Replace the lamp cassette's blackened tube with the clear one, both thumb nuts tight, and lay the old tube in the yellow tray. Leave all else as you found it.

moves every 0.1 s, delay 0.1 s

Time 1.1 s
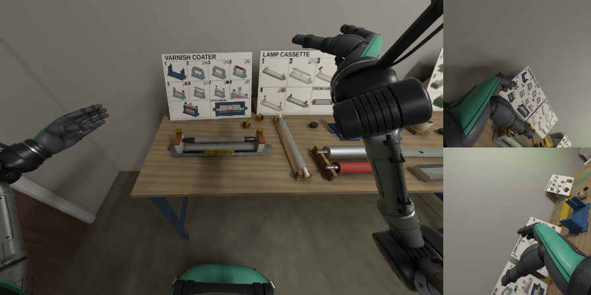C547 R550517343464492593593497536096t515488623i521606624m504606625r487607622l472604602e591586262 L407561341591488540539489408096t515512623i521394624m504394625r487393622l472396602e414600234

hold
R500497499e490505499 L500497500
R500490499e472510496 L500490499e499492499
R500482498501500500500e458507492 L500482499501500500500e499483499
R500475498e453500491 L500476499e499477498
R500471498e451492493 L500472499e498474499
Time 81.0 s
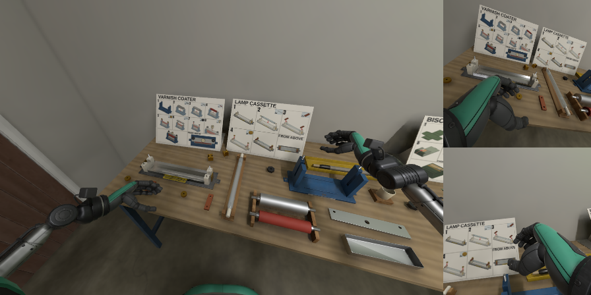C541 R598588360457560567558462572037t515521624i521572626m504572626r487573622l473575609e607582227 L441616321578562505508498400060t515490624i521416625m504416625r487415621l472413609e386579214

B523572473
B522570473
B521568475
B520565476
B519561477
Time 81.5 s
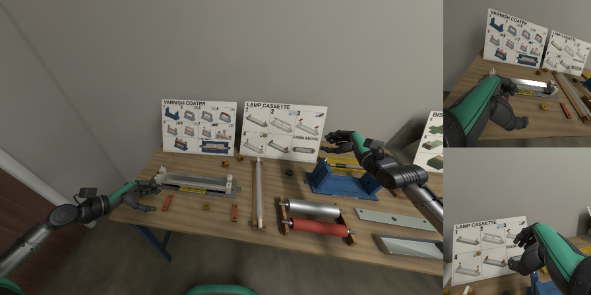C541 R598588360457560567558462572037t515521624i521572626m504572626r487573622l473575609e611582226 L441616321578562505508497400060t515490624i521416625m504416625r487415621l472413609e390579211

B517557479
B516553481
B515548482
B513542484
B511536487
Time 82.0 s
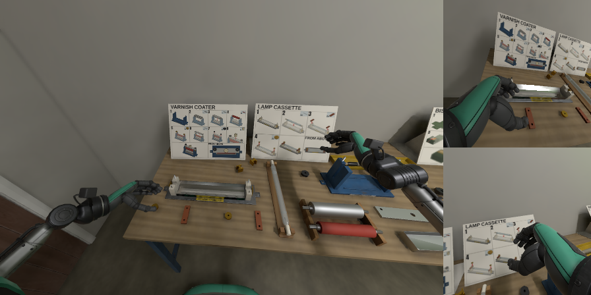C541 R598588360457560567558461572037t515521624i521572626m504572626r487573622l473575609e610582227 L441617321578562505508497400060t515490624i521416625m504416625r487415621l472413609e388579213

B509530489
B507525491
B505518493
B503512496
hold
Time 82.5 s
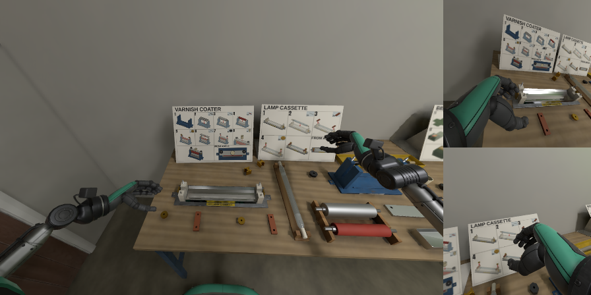C541 R598588360457560567558462572037t515521624i521572626m504572626r487573622l473575609e612582226 L442617321578562505508497400060t515490624i521416625m504416625r487415621l472413609e390579211

hold
hold
hold
hold
hold
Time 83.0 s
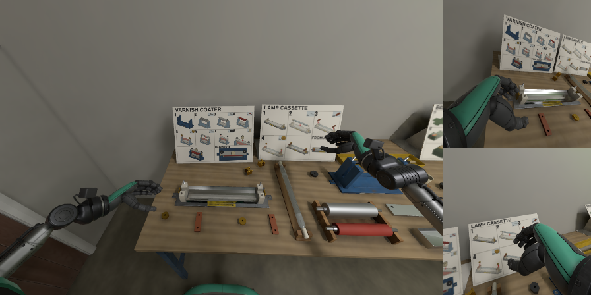C541 R598588360457560567558462572037t515521624i521572626m504572626r487573622l473575609e611582227 L441616321578562505508498400060t515490624i521416625m504416625r487415621l472413609e389579212

R495501497497503499500
R492504494494507499500
R487506491492511498500
R483507489490513498500
R481508488489515497500
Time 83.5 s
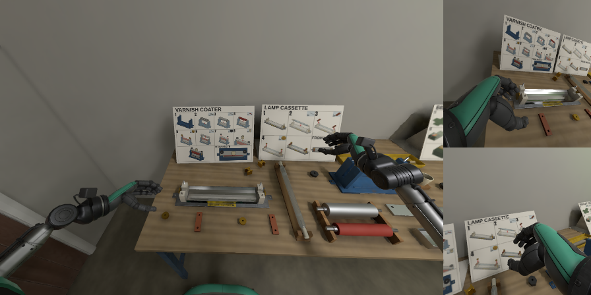C541 R595590358463565566563465569037t515521624i521572626m504572626r487573622l473575609e605588227 L441616321578562505508498400060t515490624i521416625m504416625r487415621l472413609e389579212

R481510488489516497500
R480512487490516497500
R480514487491516497500
R479516486492517496500
R479518486493518496500
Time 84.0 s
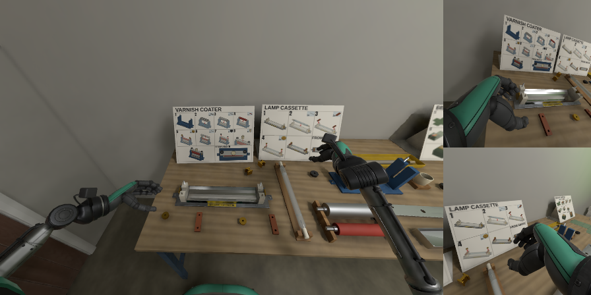C541 R587595351485577561579472554037t515521624i521572626m504572626r487573622l473575609e591599231 L441616321578562505508498400060t515490624i521416625m504416625r487415621l472413609e389579212

R479521486494518495500e473512508
R479524487495518495500e473510507
R479527487496518495500e472509506
R480529487496518495500e471509507
R481531488496518495500e472507507
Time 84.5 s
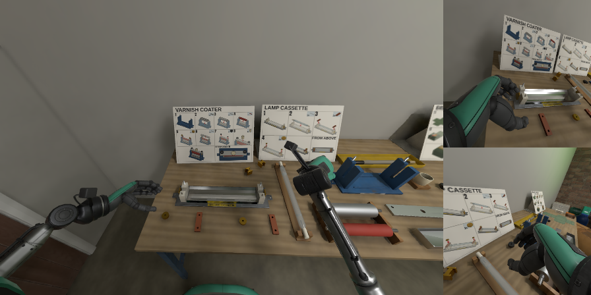C541 R578606343510583555591469529037t515521624i521573626m504572626r487573622l473575609e577605234 L441617321578562505508498400060t515490624i521416625m504416625r487415621l472413609e389579212

R482533489497518495500e474505508
R484532491498516495500e486501511
R488532494498512496500e493501512
R495527498499508497500e495500509
R500522501499505499500
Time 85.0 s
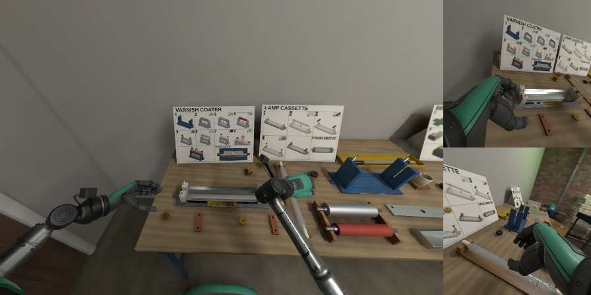C541 R570622338532583546592462504037t515521624i521573626m504572626r487573622l473575609e567607239 L441617321578562505508498400060t515490624i521416625m504416625r487415621l472413609e390579212

R501512501
hold
R500500500
hold
R501501501
R504509503
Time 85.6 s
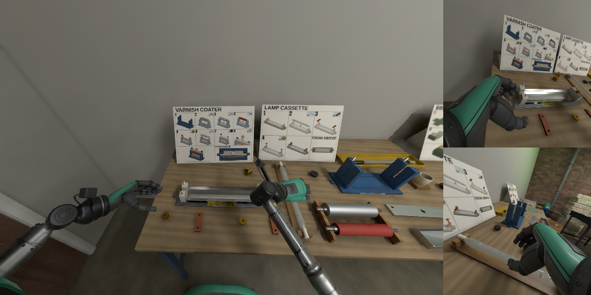C541 R570628338535583544592461500037t515521624i521573626m504572626r487573622l473575609e565607240 L441617321578562505508498400060t515490624i521416625m504416625r487415621l472413609e389579212

R507518504
R508524505e506499504
R507525506e507498506
R505520505e507498506
R503514504e505498505
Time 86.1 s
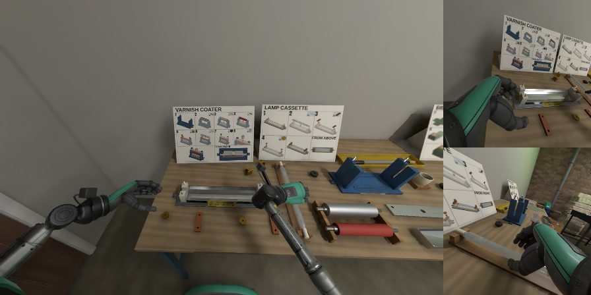C541 R573637340535583544592461500037t515521624i521573626m504572626r487573622l473575609e567607241 L441616321578562505508498400060t515490624i521416625m504416625r487415621l472413609e389579212

R502508502e504499503
hold
hold
hold
Rt500506500i500493499m500493499r500494500l500494500
Rt500511500i500487499m500488499r500488500l500489500
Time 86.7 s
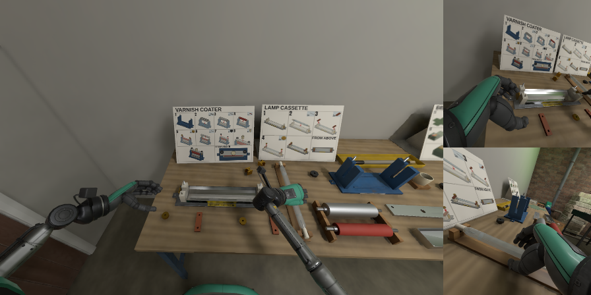C541 R574641341535583544592461501036t515521624i521572626m504572626r487572622l473575609e569606243 L441616321578562505508498400060t515490624i521416625m504416625r487415621l472413609e389579212

Rt500512500i500487500m500487500r500487500l500488500
Rt500511500i500493500m500495500r500494500
Rt500499500i500502500m501498500r500495499l500495500
Rt500507498i500495498m501498499r500496500l500495500
R500500500t501514495i499491497m501496498
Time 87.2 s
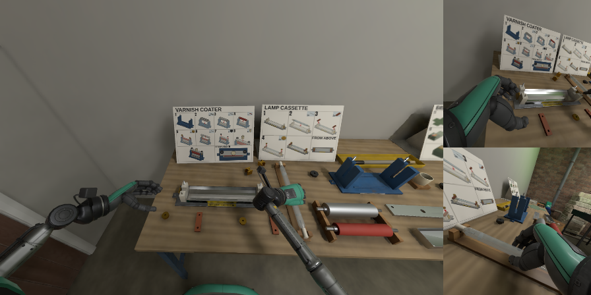C541 R574641341535583544592461501020t515528625i521564626m504562626r487559622l472561609e569606243 L441616321578562505508498400060t515490624i521416625m504416625r487415621l472413609e389579212

Rt502520493i499488496m500495497r500497499l500498500
Rr501496499
Rt501519494i500488497m500494498l501499500
hold
hold
hold
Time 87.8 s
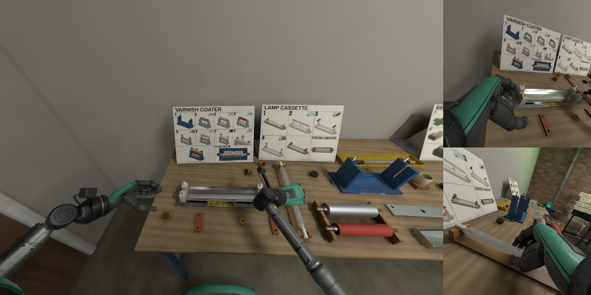C541 R574641341535583544592461501017t516529624i521562626m504561625r488557622l473559609e569606242 L441616321578562505508498400060t515490624i521416625m504416625r487415621l472413609e389579212

R500493500
R500486500
R500478500
R499472500500499500500
R494464500500494500500
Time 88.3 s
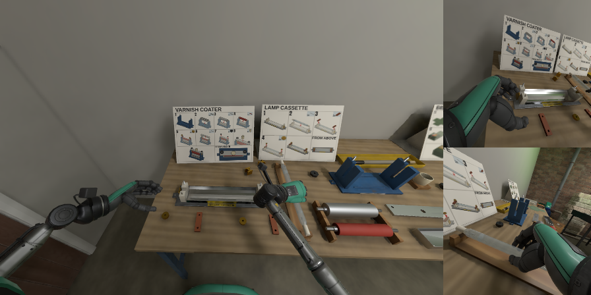C541 R574634341535583544592461501017t516529624i522562626m504561625r488556622l473558609e569606242 L441616321578562505508498400060t515490624i521416625m504416625r487415621l472413609e389579212

R488460501500488500500e514497497
R483464501500483500500
R481472501500481500500
R480478501500480500500
R480480502500480499500
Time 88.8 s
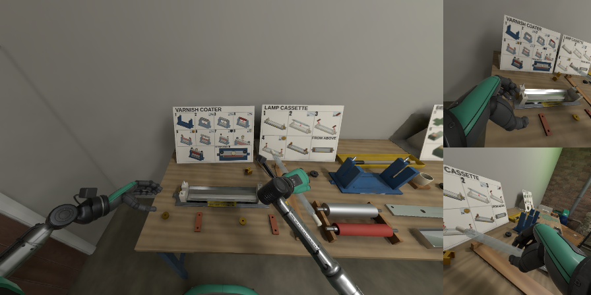C541 R566618342523583551589462523017t516529624i522562626m504561625r488556622l473558609e575605240 L441617321578562505508498400060t515490624i521416625m504416625r487415621l472413609e389579212

R480482502501480500500
R479485502501480500500
R479487502501480500500e519493496
R478489502501480500500e519492498
R477492503501480500500e518492499
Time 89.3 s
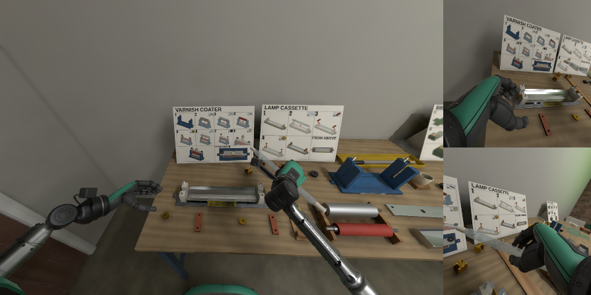C541 R555610343504583556575461553017t516529624i522562626m504561625r488556622l473558609e583602238 L441616321578562505508498400060t515490624i521416625m504416625r487415621l472413609e389579212

R476495503501480500500
R475497503501480499500m500495498r500497498l500499500
R475498503501480499500
R474500503501480500500
R474502503502480500500
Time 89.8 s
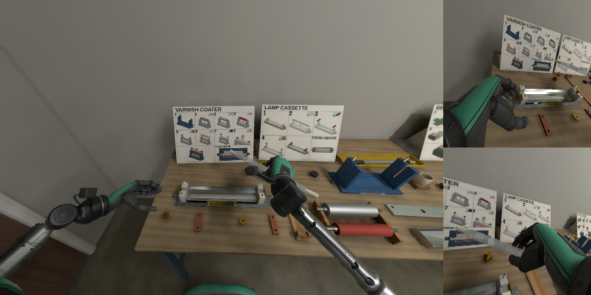C541 R540608345483582554549459577017t516529624i522562626m504561625r488556621l473558609e592598238 L441616321578562505508498400060t515490624i521416625m504416625r487415621l472413609e389579212

R472505503503480499500
R471506502504480499500e511492507
R469506501505480499500
R467506499506481499500i499488496r500499499l500499500
R464507497509483498500
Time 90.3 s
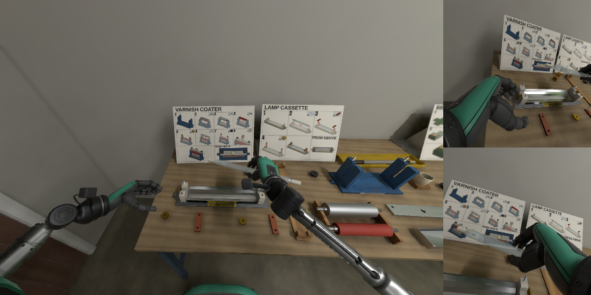C541 R526611346468580551522454586017t516529624i522562626m504560625r488556621l473558609e596595240 L441616321578562505508498400060t515490624i521416625m504416625r487415621l472413609e389579211

R463508494512485498500
R462510491515488498500
R464512489517491499500e471518479
R468515488516493499500
R473517489513494499500
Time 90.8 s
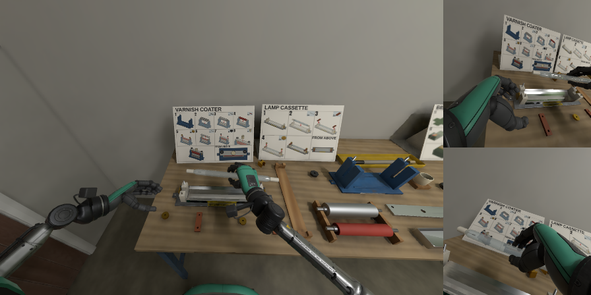C541 R507615342459568561502434575017t516529624i521562626m504560625r487556621l473557609e588600236 L441616321578562505508497400060t515490624i521416625m504416625r487415621l472413609e389579211

R482519493509496500500
R490518496505498500500e467509477
R496513498e481504487
Re493501496
hold
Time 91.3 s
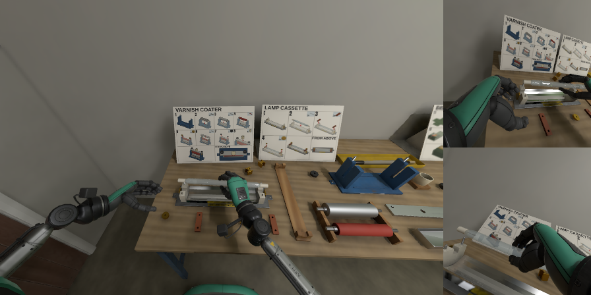C541 R500623340456561566498426567017t516529624i521562626m504560625r487556621l473557609e572606225 L441617321578562505508498400060t515490624i521416625m504416625r487415621l472413609e390579212

hold
R502505502501497502500e494501497
R502513502500494503500r500499500e493502497
R502519501499494503500e507499507
R501518501e524495520
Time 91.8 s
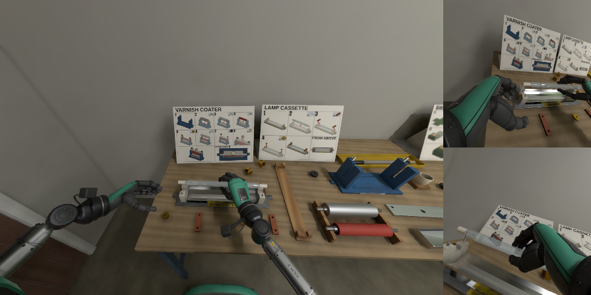C541 R500626340451560563496426567017t516529624i521562626m504560625r487557621l473557609e570607224 L441616321578562505508498400060t515490624i521416625m504416625r487415621l472413609e390579212

R501515501500499501500e524494521
R501512501e514496514
R501507500e506498506
Re502499502
hold
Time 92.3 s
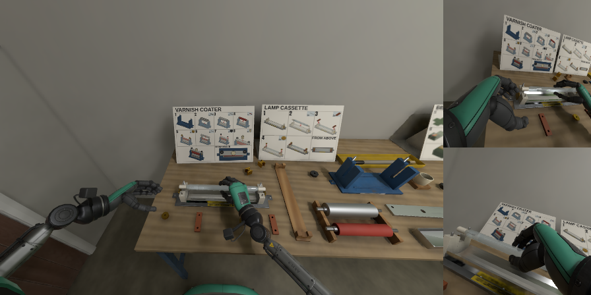C541 R500633340449559562496426567017t516529624i521562626m504560625r487557621l473557609e578605231 L441617321578562505508497400060t515490624i521416625m504416625r487415621l472413609e389579211

hold
hold
R500501500500499500500
R500502500
R500504500
R500505500
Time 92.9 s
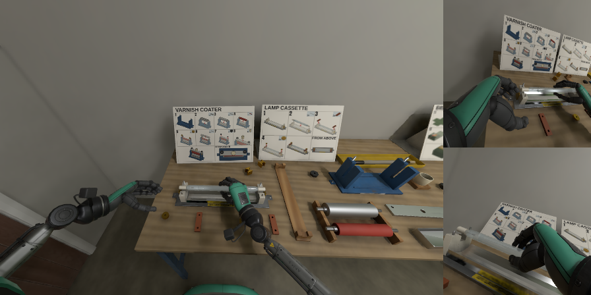C541 R500633340448559562496426567017t516529624i521562626m504560625r487557621l473557609e579604232 L441617321578562505508498400060t515490624i521416625m504416625r487415621l472413609e389579212

R500505500500500499500
R500505500
R500505500
R500506500
R500506500
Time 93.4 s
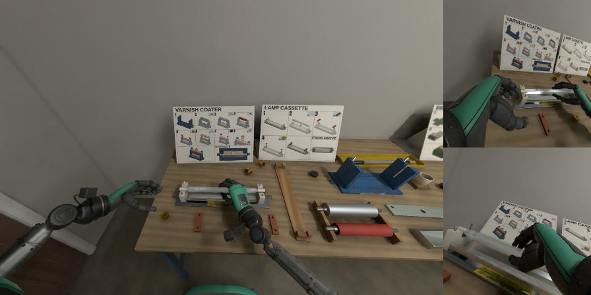C541 R500636340449559562495426567017t516529624i521562626m504560625r487557621l473557609e580604234 L441617321578562505508498400060t515490624i521416625m504416625r487415621l472413609e389579212

R500505500
hold
hold
hold
Rt500510497i500494498m500498499 L500499500t500506500i500495500m500495500r500495500l501499500
R500499500t500499500i500499500m500499500r500499500 L500498500t500511500i500489500m500489500r500489500l501494499
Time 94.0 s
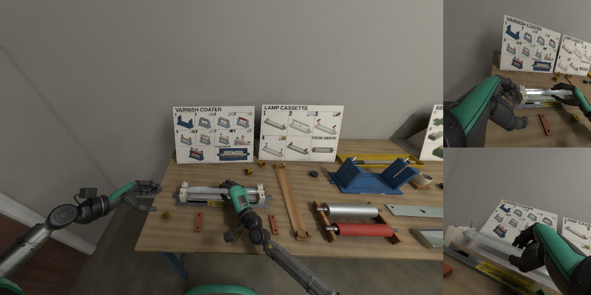C541 R500638340449559562495426567017t516529624i521562626m504560625r487556621l473557609e580604235 L441617321578562505508498400060t515490624i521416625m504416625r487415621l472413609e389579212

R500498500i500501500m500501500r500501500l500501500 L500497500t500511500m500489500l501494498
R500496499t500499500i500502500m500502500r500502500l500502500 L501497500l500494498
R503487496t500499500i500503500m500503500r500503500l500503500 L505499501500500503500i500498500l499495498
R506477493t500498500i500503500m500503500r500504500l500504500 L509500502500501506500l499498499
R510470489500503500500t500493500i500508500m500509500r500513500l499511500 L513500503500501508500l500498499
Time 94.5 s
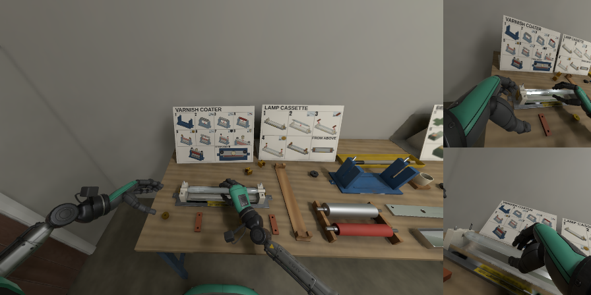C541 R501633339449560562495426567024t516525625i521565626m504563625r487559621l473560609e580604231 L443616322576565505508498400083t515502624i521404625m504404625r487404621l472404606e388578213

R515468487500506499500t500488499i500512499m500514500r500513500l500518500e482503457 L515500503500501509500l500499500
R518474487500510497500t500485499i500516499m500517500r500516500l499518501e489500465 L518501503500501511500l500501501
R519484489499514494500t500484500i500517500m500518500r500518500l500522499e498497478 L521501504500502513500l500500501
R521493491496516493500t499483500i500518500m500518500r501518501l500519497e503496486 L523501505500502514500
R523498492493515492500t500487500i500514500m500514500r500519500l501515496 L523501505500502515500
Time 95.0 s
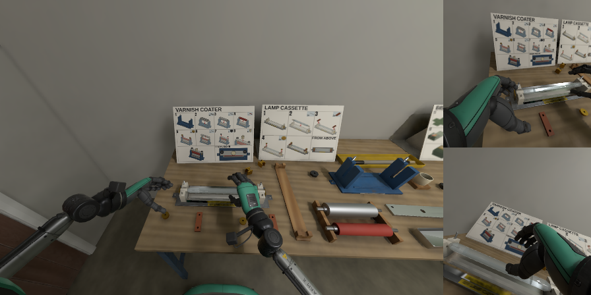C541 R511622333465564568503428569067t515505625i522588626m504587626r487584622l472589609e577604216 L452617324561579503506499400083t515502624i521404625m504404625r487404621l472404607e387579221

R525499492490511492500 L523501504500501515500
R526499492486507492500t500497500 L523501503500501515500
R525498492483503492500 L524501502500502514500
R524498493482500493500 L524501501500502514500
R523499494482498494500 L523501499500502515500
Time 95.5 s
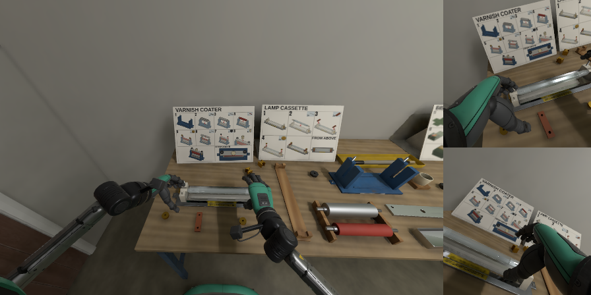C541 R523623329482581556504444583083t515497624i522596625m504595625r487597622l472597606e586600218 L462618325542591501504500400083t515502624i521404625m504404625r487404621l472405607e391586230

R523499494482498494500 L522502496500502515500
R523498491482498494500 L522502492500502514500
R523498489481499495500 L521503489500502514500
R525498485481500495500 L520504485500502515500
R526499481482502495500 L518508482500501515500
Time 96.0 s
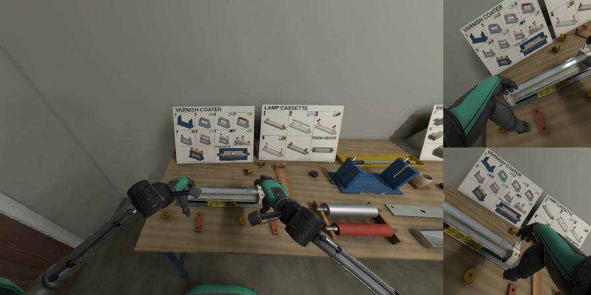C541 R535623324490596527497473596083t515498624i522596625m504595625r487597622l472597606e602591227 L472620321517599500501500400083t515502624i521404625m504404625r487404621l472405607e400594240

R528504477483504494500 L515515483500501512500e513508507
R528512474484505494500 L512523486500501509500
R521521478487504495500 L507526491499501505500
R513529486492503497500 L503526495499501502500
R505531494 L500522499
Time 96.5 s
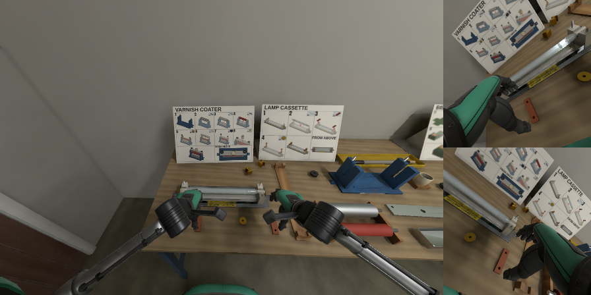C541 R548628311499600502502498600083t515498624i522596625m504595625r487597622l472597606e610583227 L477630315500600500500500400083t515502624i521404625m504404625r487404621l472405607e407598242

R501526498 L500517500
R500516500 L500510500
L500505500
R500501500 L500501500
hold
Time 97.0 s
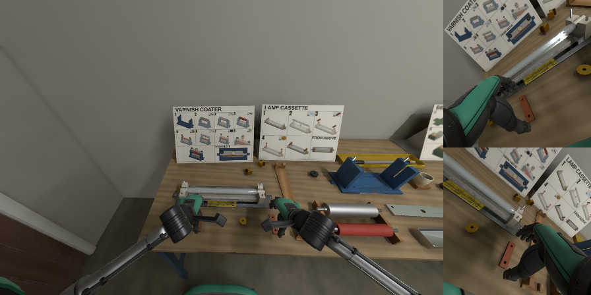C541 R549638310500600500503500600083t515498624i522596625m504595625r487597622l472597606e608585225 L477636315500600500499500400083t515502624i521404625m504404625r487404621l472405607e407598240

hold
R500504500 L500504500
R500511501 L500511500500499501500
R499517500e497503500 L499516499
R499517500 L499518500501500500500
R500515501 L499515500
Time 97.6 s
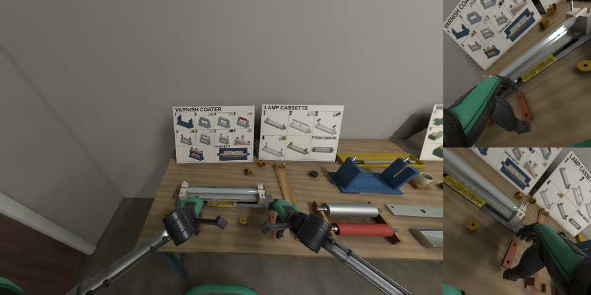C541 R549643311500600500503500600083t515498624i522596625m504595625r487597622l472597606e607586224 L477642315500600500500500400083t515502624i521404625m504404625r487404621l472405607e407599239

R500512500 L500512500
R500507500 L501507500
L500504500
R500501500 L500501499
hold
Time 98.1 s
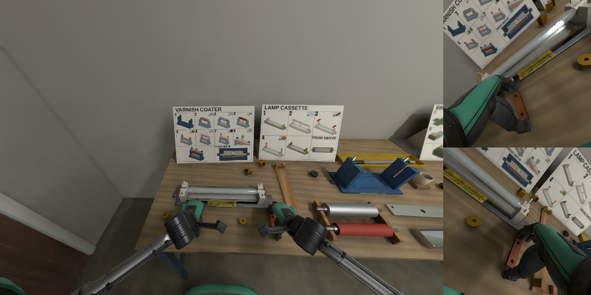C541 R549647311500600500503500600083t515498624i522596625m504595625r487597622l472597606e606587224 L477645315500600500500500400083t515502624i521404625m504404625r487404621l472405607e407599238

Lr500501500l500501500
Rt500506500i499494500m500494500r500494500l500495502 Lt500494500i500506500m500506500r500507500l500506502
Rt500511500i499488500m500488500r500488500l500490503 Lt500488500i500512500m500512500r500512500l500509502
Rt500511500i500488500r500488500l500490503 Lt500488500i500512500m500512500r500512500l499505501
Rt500501500i500501500m501500500r500495500l500496501 Lt500499500i500501500m500500499r500504500l499499499
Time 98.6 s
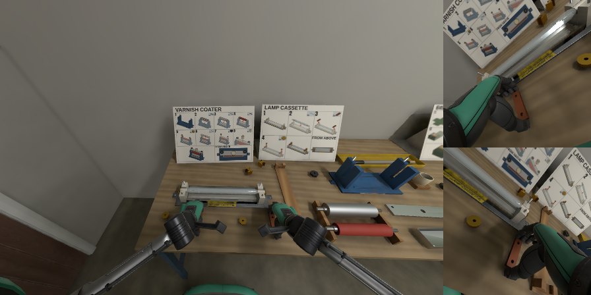C541 R549647311500600500503500600070t515503624i521588625m504588625r487588622l473590609e606587224 L477645314500600501500501400069t515496624i521412625m504411626r487413621l473415610e407599238

Rt500506500i500499500m500501500r500499500l500499500 Lt500494500i500501500m500498499
Rt500512500i500496500m501500500 Lt501487500i500503500m500500499l499496498
Rt501515500i500493500m500497500 Lt501485500i500506500m500503500
Rm500496500 Lt501485500i500510500m500506500r500501500
Rt501515500i500491500m500493500r500497500l500498500 Li500511500m500507500r500503500l499500499
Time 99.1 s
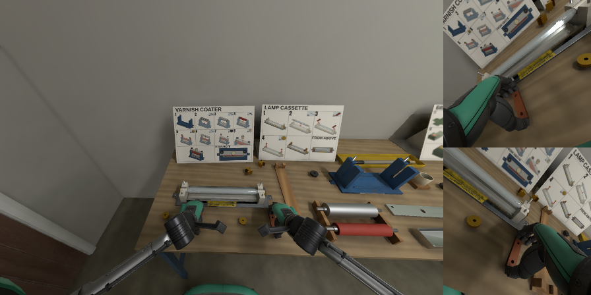C541 R549647311500600500503500600068t515506624i521588625m504589625r487585622l473587609e606587224 L477645314500600501500501400068t515493624i521411625m504410625r487415621l473416611e407599238

Ll499499499
Rl500498500 Ll499499498
hold
hold
R500496500 L500494500
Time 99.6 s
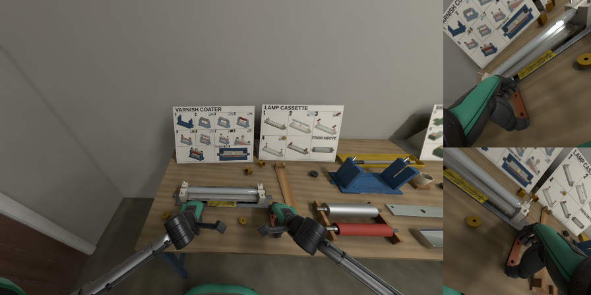C541 R549647311500600500503500600068t515506625i521588625m504588625r487583622l473584609e606587224 L477645314500600501500501400067t515494625i521412625m504411625r487417621l472416609e407599238

R500489500 L500486501
R500478500 L500475501
R500469500 L500466500e498498509
R500463501 L498461502e498497512
R499461504 L496459506e500498515
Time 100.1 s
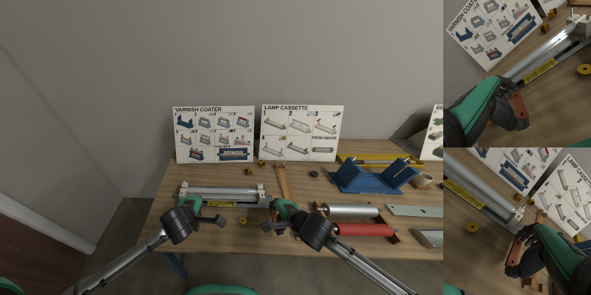C541 R549635311500600500503500600067t515506625i521588625m504588626r487582622l473584609e609584226 L477632315500600501500501400067t515494625i521412625m504411625r487417621l472416609e407598241

R496465512 L491465514e500497516
R494473523 L486475524e497495518
R491483532 L480486532
R489492537499500500500 L477495536
R488497538 L476499536499500500500
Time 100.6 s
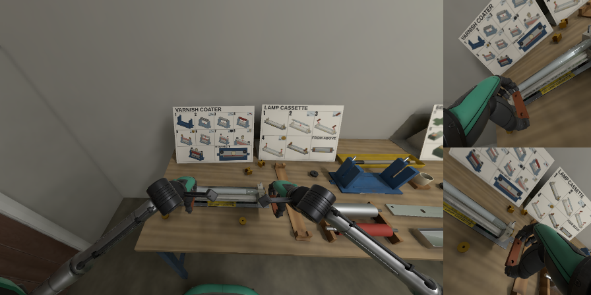C541 R546624323500600500503500600067t515506625i521588625m504588626r487582622l473584609e604589238 L469621327500600500499500400067t515494625i521412625m504411625r487417621l472416609e405595249

R489499537 L477500535
R491500533 L480500532500501500500
R492500528 L483501528
R494503519 L487503520
R497506511 L492507512
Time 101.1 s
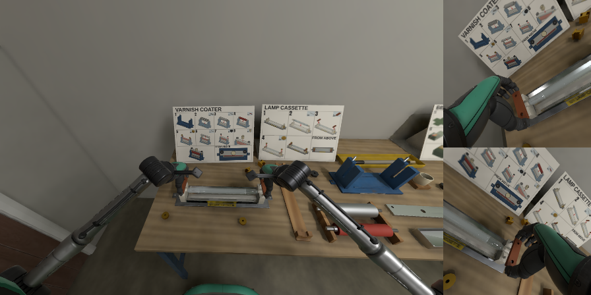C541 R541624337500600499503501600067t515506625i521588625m504588626r487582622l473584609e596593249 L460621341500600499498499400067t515494625i521412625m504411625r487417621l472416609e404593254

R499507504 L496507504
R500504501
hold
L500500500
hold
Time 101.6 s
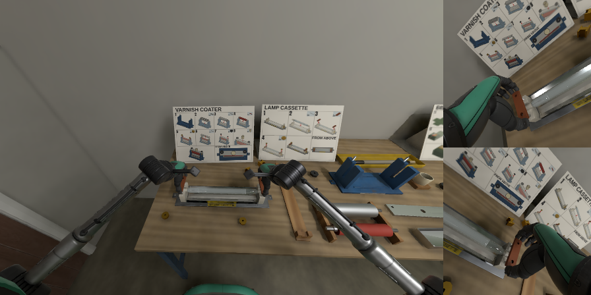C541 R541626340500600499503501600067t515506625i521588625m504588626r487582622l473584609e594594251 L458624343500600500498500400067t515494625i521412625m504411625r487417621l472416609e404593255

R500500500501500499500 L500502500
R500501500502501498500 L501503500
R499501500502501498500 L501503499
hold
R500500500 L500500500
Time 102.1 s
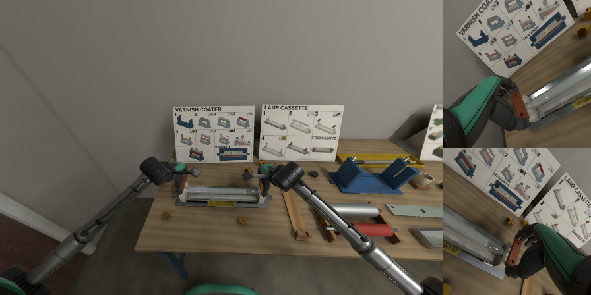C541 R541626340502600502504498600067t515506625i521588625m504588626r487582622l473584609e594594251 L459625343500600499499499400067t515494625i521412625m504411625r487417621l472416609e404593255

hold
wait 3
R500500500500499500500 L500500499
R500501500 L500501499
R500503500 L500503500
R500505500 L500504500
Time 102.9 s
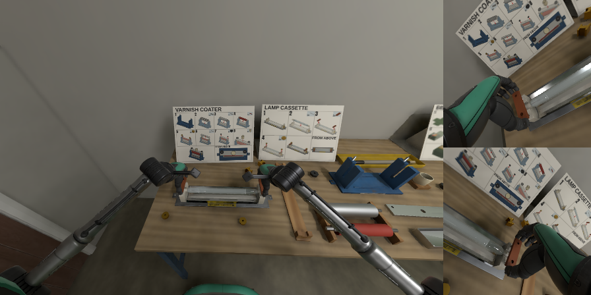C541 R541627340502600502503498600067t515506625i521588625m504588626r487582622l473584609e594594251 L458625343500600500499500400067t515494625i521412625m504411625r487417621l472416609e404593254

R500505500 L500505500
R500505500 L500505500
R500505500 L500505500
R500505500 L500505500
R500504500 L500505500
